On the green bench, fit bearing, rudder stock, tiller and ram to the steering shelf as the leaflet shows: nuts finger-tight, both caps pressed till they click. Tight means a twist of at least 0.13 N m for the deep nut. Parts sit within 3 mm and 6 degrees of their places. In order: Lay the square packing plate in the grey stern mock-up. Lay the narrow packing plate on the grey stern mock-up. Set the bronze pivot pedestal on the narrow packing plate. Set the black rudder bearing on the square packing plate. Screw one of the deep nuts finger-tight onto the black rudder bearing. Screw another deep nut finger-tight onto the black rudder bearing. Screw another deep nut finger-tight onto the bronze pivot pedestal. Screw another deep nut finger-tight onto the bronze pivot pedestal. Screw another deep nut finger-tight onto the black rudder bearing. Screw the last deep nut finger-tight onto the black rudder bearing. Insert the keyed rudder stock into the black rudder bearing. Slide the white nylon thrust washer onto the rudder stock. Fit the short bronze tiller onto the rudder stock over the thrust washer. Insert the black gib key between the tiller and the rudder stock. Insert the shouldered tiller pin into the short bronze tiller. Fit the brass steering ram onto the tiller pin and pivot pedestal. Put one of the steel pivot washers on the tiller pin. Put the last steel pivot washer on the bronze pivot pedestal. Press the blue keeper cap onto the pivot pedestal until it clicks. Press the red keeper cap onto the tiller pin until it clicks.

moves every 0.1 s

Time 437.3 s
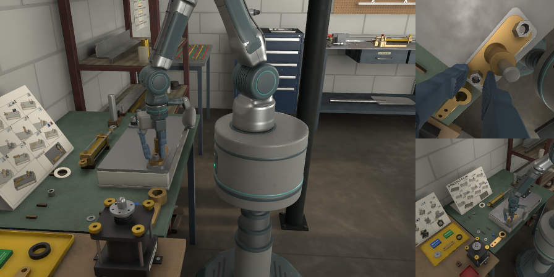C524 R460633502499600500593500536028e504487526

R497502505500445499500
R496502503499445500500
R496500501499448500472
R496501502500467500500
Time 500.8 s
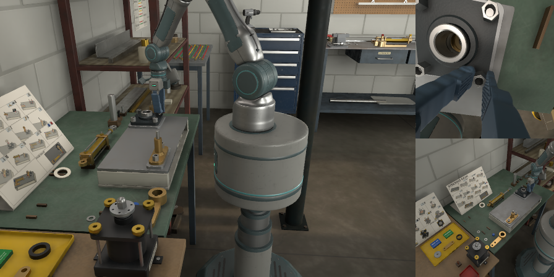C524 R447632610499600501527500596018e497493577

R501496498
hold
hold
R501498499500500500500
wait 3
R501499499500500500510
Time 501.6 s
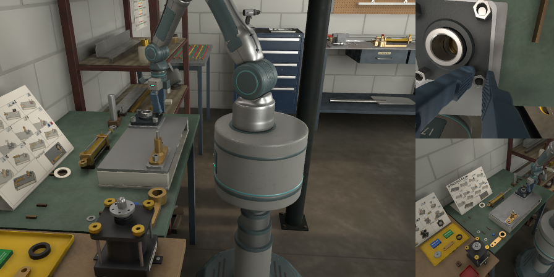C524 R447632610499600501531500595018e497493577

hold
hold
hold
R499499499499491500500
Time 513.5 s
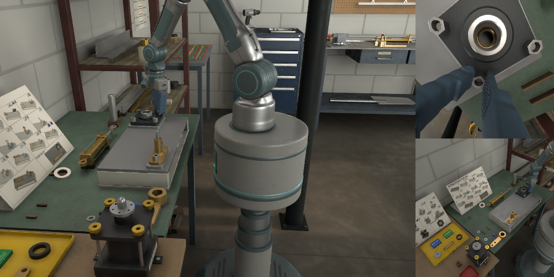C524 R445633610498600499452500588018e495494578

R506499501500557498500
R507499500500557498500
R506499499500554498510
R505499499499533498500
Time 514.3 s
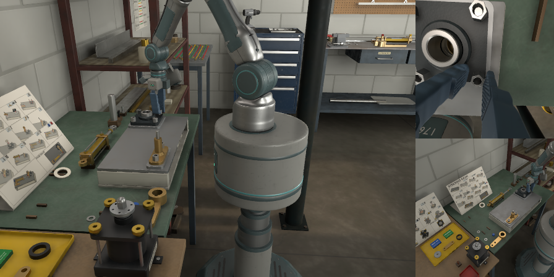C524 R447633611500600499533501594027e496493578

hold
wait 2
R499499500500476500500
R496498501500451500500
R495496500500442501500
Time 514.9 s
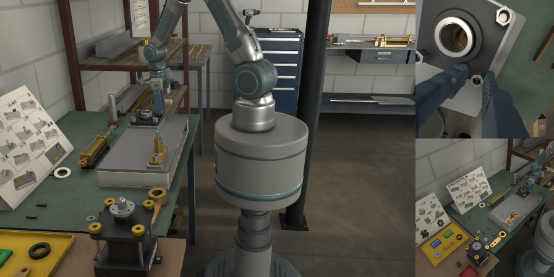C524 R446633611500600499498501600028e495494578

R495494498500442501500
R496495496500443501500
R496497494500443500500
R497498494499443500500
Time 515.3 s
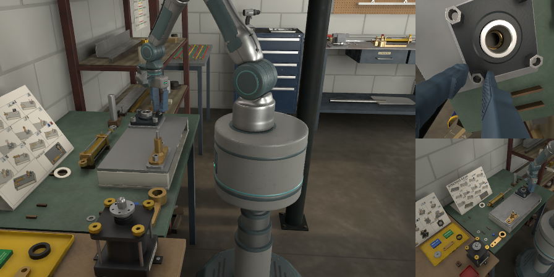C524 R443631609501600500416501554028e495493577

R498499493499442500500
R500499493499442501500
R502499493499443501500
R503498493499443501500
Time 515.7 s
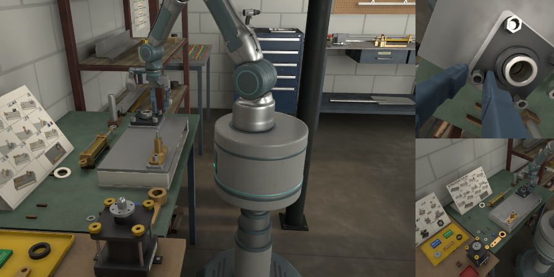C524 R443631607501600500405501470028e495493576

R503498493500443501500
R505499494500443500500
R506499495499443500500
R506499497499442500500
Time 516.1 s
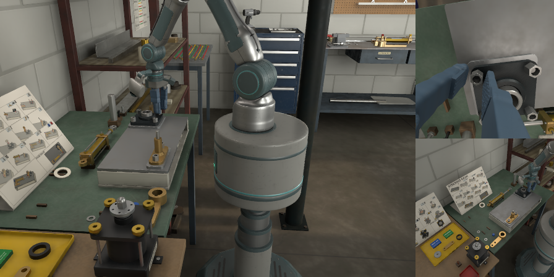C524 R445631605500600500462500408028e496492574

R507499498499442500500
R508499499499443500500
R507499500500443500500
R506498502500443500500
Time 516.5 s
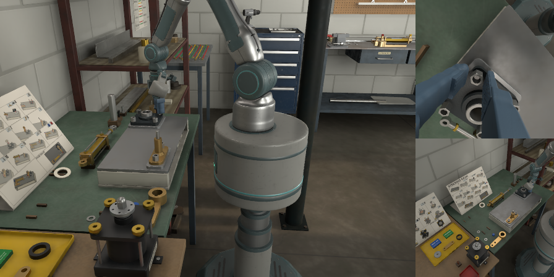C524 R448631605500600501546501411028e497491574

R506499503500443500500
R505502504499442500500
R503504504499442500500
R501503505500443500500
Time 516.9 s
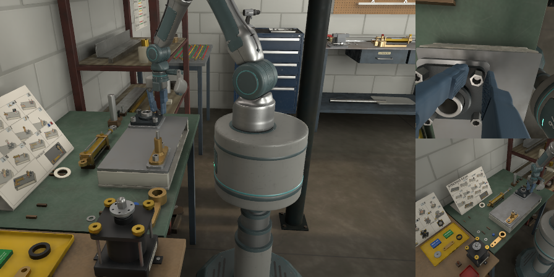C524 R449633607500600500598500479028e497492576

R499501505500447501472
R499500502500467500500
R500500499500488500500
hold
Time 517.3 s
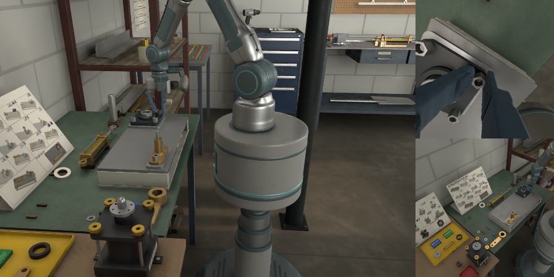C524 R448633609500600500598500519018e497492577

hold
hold
R502499496500525500500
R501499494501549500500
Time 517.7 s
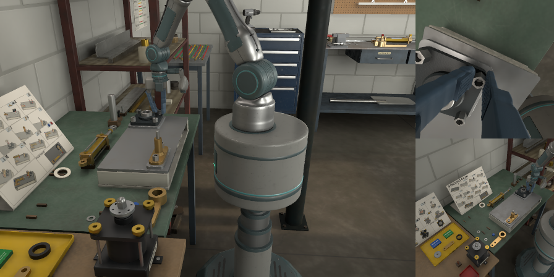C524 R448633608500600500600500494018e497492577

R500499493501557500500
R499499494501558500500
R498499494500558500500
R497499495500558500500
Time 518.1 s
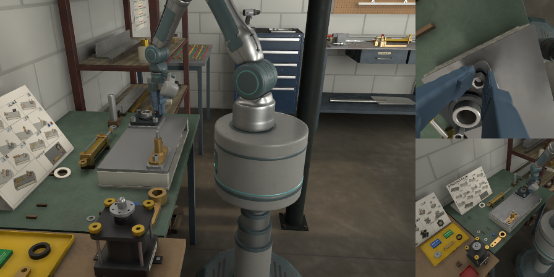C524 R448633607500600500568500427018e496492576

R496499496501558500500
R496499497501558500500
R496499498501558500500
R495499500501558500500
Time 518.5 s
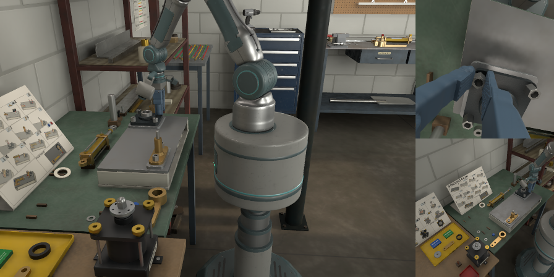C524 R446633606500600500477500403018e495493576

R496499501501558500500
R496499502501557500500
R497499503501557499500
R498499504501557499500
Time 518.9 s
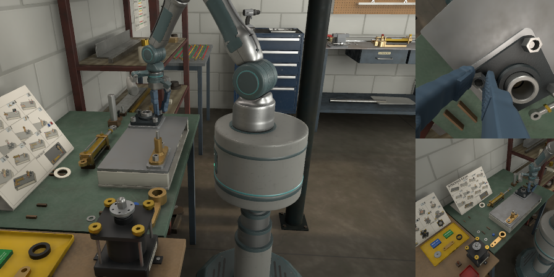C524 R444633607500600499411500455018e494494576

R499499504502557499500
R500499505502557499500
R502499505501558499500
R503499505501558498500
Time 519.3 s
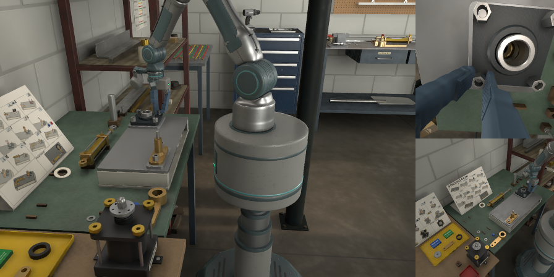C524 R444633608499600499409499540018e494494577

R504499504501557498500
R505499503501557498500
R506499502500557498500
R506499501500557498500
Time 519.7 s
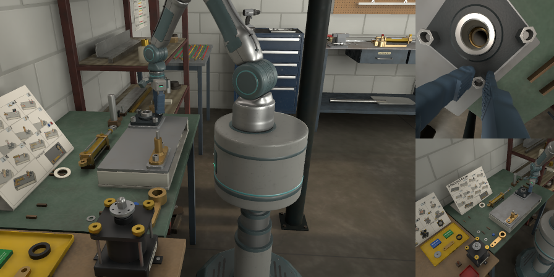C524 R445633610498600500472500596018e495494578

R507499500500557498500
R507499499500553498510
R505498499499533498500
R504498500499512498500
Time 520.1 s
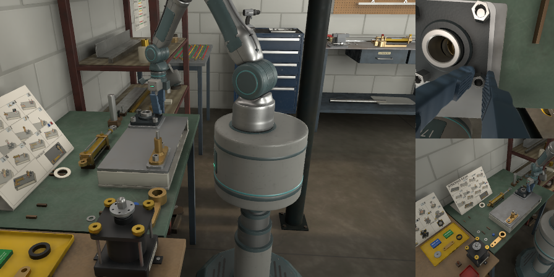C524 R447633611499600500534501594021e496493578

hold
hold
hold
hold
hold
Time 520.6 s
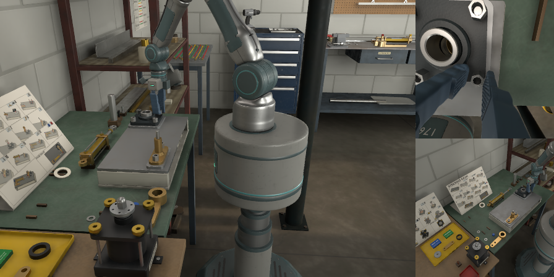C524 R447633611500600499534501594027e496493578

hold
R498499500500475500500
R496497501500451501500
R495495500500442501500
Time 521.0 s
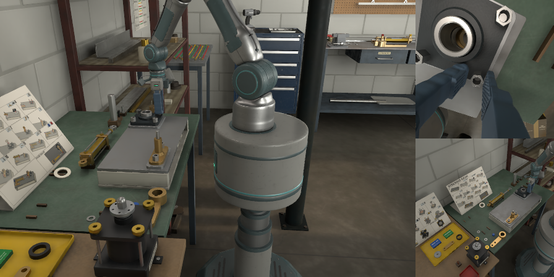C524 R446633611500600499487501599028e495494578

R495493498500442501500
R495495496500442500500
R496497495500443500500
R498499494499443500500
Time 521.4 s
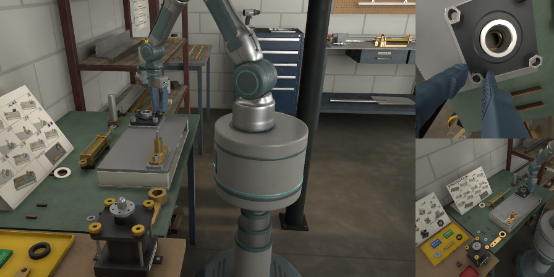C524 R443631610501600500416501554028e495494577

R499499493499443501500
R500499493499443501500
R501498493500442501500
R502498493500442501500
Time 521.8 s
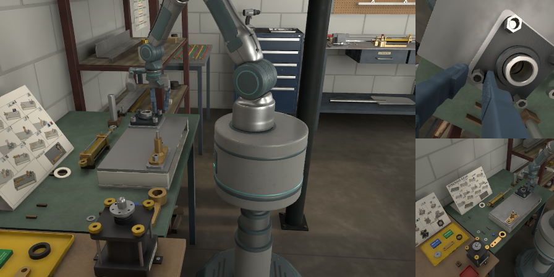C524 R443631607500600500402501480028e495493576

R504498493499443500500
R505499494499443500500
R506499495499443500500
R507499496499443500500
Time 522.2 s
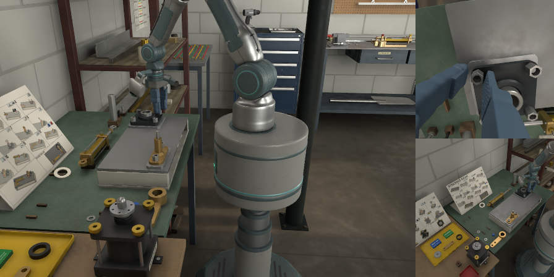C524 R445631605500600500462500408028e496492575

R507499498500443500500
R507499500500442500500
R507499500499442500500
R506498502499443500500
